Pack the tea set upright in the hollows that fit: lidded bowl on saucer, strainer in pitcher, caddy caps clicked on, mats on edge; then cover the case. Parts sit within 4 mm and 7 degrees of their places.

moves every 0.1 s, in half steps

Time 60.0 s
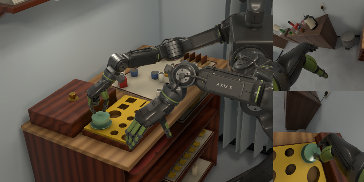C529 R450708585499600498405499468014t515526624i515568625m507544573r490541563l479539558e534670641 L504662468500600500597500523096t515512623i521394624m504394625r487393622l472396602e598625445

R503482501m499500501r500500502
Rr500500502
Rm500500501
hold
hold
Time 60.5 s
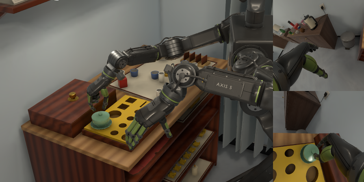C529 R450706585499600498405499468014t515526624i515568625m506543574r490541565l479539559e533669641 L504662468500600500597500523096t515512623i521394624m504394625r487393622l472396602e598625445

Rt500499501i500502501
Rt499491502i500510502m499501509
Rt499477502i502523502m498514535
Rt500470499i506530499m497543547
Rt501472496i506523497m499557536
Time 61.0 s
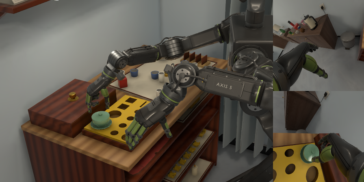C529 R450706585499600498405499468055t515505626i518592627m504559612r490541565l479539559e533669641 L504662468500600500597500523096t515512623i521394624m504394625r487393622l472396602e598625445

Ri506514497m502541514
Rt500492498m503522501
Rm502510499
hold
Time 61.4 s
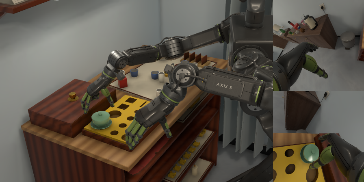C529 R450706585499600498405499468096t515488623i523606624m506604625r490541565l479539559e533669641 L504662468500600500597500523096t515512623i521394624m504394625r487393622l472396602e598625445

hold
hold
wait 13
R514500518500496500500t500510501i500489501m500488500
R530502539500490500500i500488501m500487500
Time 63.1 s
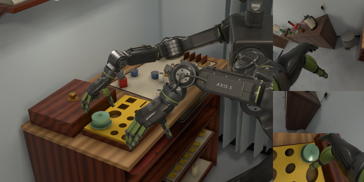C529 R451706586499600498406499467096t515491623i523602625m507603625r490541565l479539559e534669643 L503662468500600500597500523096t515512623i521394624m504394625r487393622l472396602e598625445

R547502560498484501500t500509501i500493500m500489500
R560502573498480501500t500505500i500497499e535514594
R567502583500476500500t500507501i500498500
R570504584501474497500t500502500i500499500
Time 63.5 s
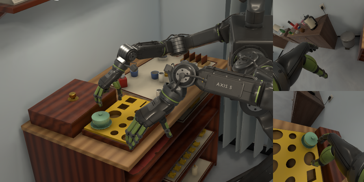C529 R461706599498600498410498456077t515500624i523593625m507593625r490541565l479539559e542674663 L504662468500600500597500523096t515512623i521394624m504394625r487393622l472396602e598625445

R570504584499474498500
R570504584500474500500
R570504586500476500500
R569502589499476498500
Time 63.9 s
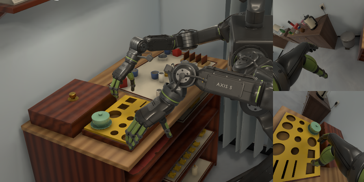C529 R478707620498600499422498438076t515501624i523593625m507592625r490541565l479539559e556675681 L504662468500600500597500523096t515512623i521394624m504394625r487393622l472396602e598625445

R568502587499474498500
R568504587500474500500
R570504586500474500500
R570504586499474498500
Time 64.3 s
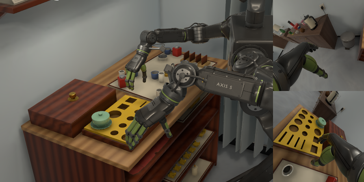C529 R494707639499600499435498424076t515501624i523593625m507592625r490541565l479539559e573672695 L504662468500600500597500523096t515512623i521394624m504394625r487393622l472396602e598625445

R570504586499474498500
R568504587500476500500e570464540
R568502587500476500500
R570502586499474498500
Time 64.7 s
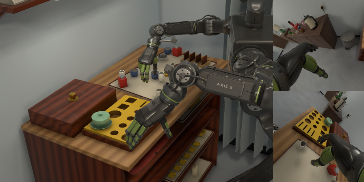C529 R509707658499600499451498413076t515501624i523593625m507592625r490541565l479539559e589666704 L504662468500600500597500523096t515512623i521394624m504394625r487393622l472396602e598625445

R570504586499474498500
R569506587500476500500
R568504587500476500500
R568504585500476500500
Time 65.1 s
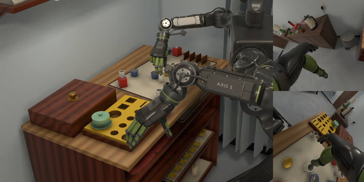C529 R522708675499600499466498406076t515501624i523593625m507592625r490541566l479539559e602658708 L504662468500600500597500523096t515512623i521394624m504394625r487393622l472396602e598625445

R568504585502474499500
R567504583502474499500
R566504579499476498500
R560506573499478498500
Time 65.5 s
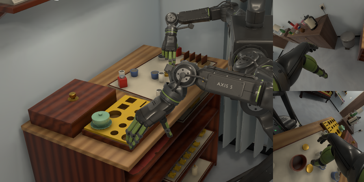C529 R539708696499600499487498401076t515501624i523593625m507592625r490541566l479539559e610650709 L504662468500600500597500523096t515512623i521394624m504394625r487393622l472396602e598625445

R548512558502482499500
R536522545502486499500
R521526525
R508526510
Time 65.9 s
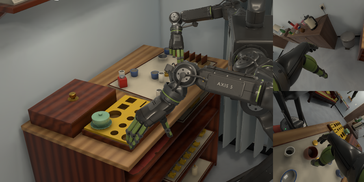C529 R547712706499600499497499400076t515501624i523593625m507592625r490541566l479539559e612649709 L504662468500600500597500523096t515512623i521394624m504394625r487393622l472396602e598625445

R501518502
R500508500
hold
hold
hold
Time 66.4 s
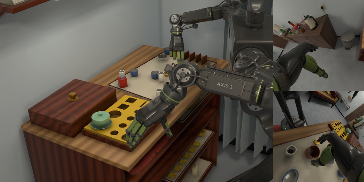C529 R547714706499600499497499400076t515501624i523593625m507592625r490541566l479539559e612650709 L504662468500600500597500523096t515512623i521394624m504394625r487393622l472396602e598625445

hold
hold
R497502499
R497502497
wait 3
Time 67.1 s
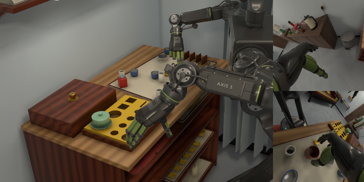C529 R547714706499600499497499400076t515501624i523593625m507592625r490541566l479539559e612650709 L504662468500600500597500523096t515512623i521394624m504394625r487393622l472396602e598625445

R497518499
R497536499500498500500
R497544499
R497544499t500506500i500495500m500495500
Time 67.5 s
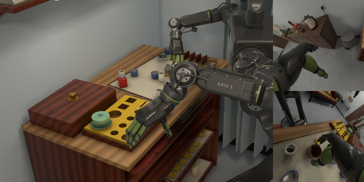C529 R546720706499600499498499400076t515501624i523593625m507592625r490541566l479539559e610653709 L504662468500600500597500523096t515512623i521394624m504394625r487393622l472396602e598625445

R500536500
R502526499t500506500i500495500m500495500
R502514499t500505500i500495500m500495500
Rt500500501i500495500m500495500
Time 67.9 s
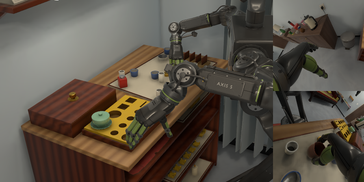C529 R546725706499600499498499400063t515508624i523586625m506586625r490541566l479539559e609656709 L504662468500600500597500523096t515512623i521394624m504394625r487393622l472396602e598625445

Rt500499500i500495500m500495500
Ri500495500m500495500
Rt500499500i500495500m500495500
Rt500499500i500501500m500495500
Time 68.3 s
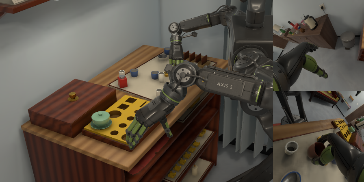C529 R546725705499600499498499400058t515506624i523580625m506579625r490541566l479539559e609656709 L504662468500600500597500523096t515512623i521394624m504394625r487393622l472396602e598625445

Ri500502500m500495500
Rt500505500i500498500m500499500
Rt501515500i500492500m500496499r500500498l500500498
R499502503502500499500t501523498i499488499m500492498r500500497
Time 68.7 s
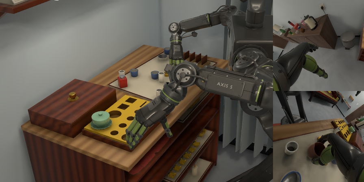C529 R546725706499600499498499400055t515508625i524579626m506578625r490541564l479539558e609656709 L504662468500600500597500523096t515512623i521394624m504394625r487393622l472396602e598625445

Rt501524497i499489498m499489497r500500497l501500497
Rt501524497i499487498m499487497r500500497
Rr500500497l501501497
hold
Rt501524497r500501497l500500498
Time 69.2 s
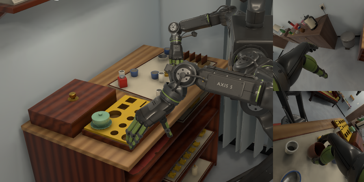C529 R546725706500600500498500400054t515509625i524579625m506577625r490541560l479540555e609656709 L504662468500600500597500523096t515512623i521394624m504394625r487393622l472396602e598625445

R500498500l500500498
R499480498
R499460496r500501498l500501498
R493444492
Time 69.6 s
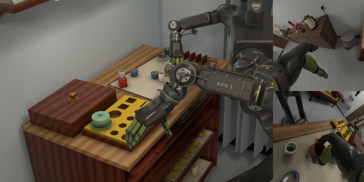C529 R546721706499600500498500400054t515509625i524578625m506577625r490542558l479540552e610653709 L504662468500600500597500523096t515512623i521394624m504394625r487393622l472396602e598625445

R486438482500502500500
R475448468500510500500r500501499l500501499
R465466457500520500500
R449482441500528500500
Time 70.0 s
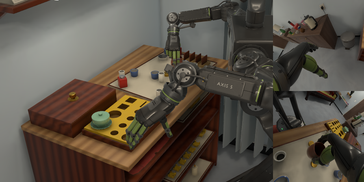C529 R541710699500600500490500401054t515509625i524578625m506577625r490543556l478541551e610651709 L504662468500600500597500523096t515512623i521394624m504394625r487393622l472396602e598625445

R435492424498532501500e483510499
R431498417498532501500e474516498
R428500416500532500500
R430502416500532500500
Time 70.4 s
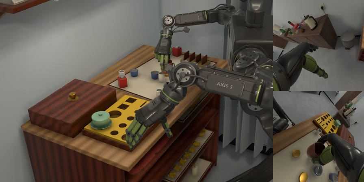C529 R526708681500600500466500406054t515509625i524578625m506577625r490543556l478542551e604655709 L504662468500600500597500523096t515512623i521394624m504394625r487393622l472396602e598625445

R431502417499530503500
R431502417499530503500
R430502416501532502500
R430500416501532502500
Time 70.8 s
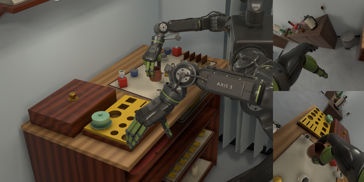C529 R510708663499600500445500416054t515509625i524578625m506577625r490543556l478542551e593664705 L504662468500600500597500523096t515512623i521394624m504394625r487393622l472396602e598625445

R431500417499532503500
R431502417500532500500
R433502417500532500500
R431502417501532502500
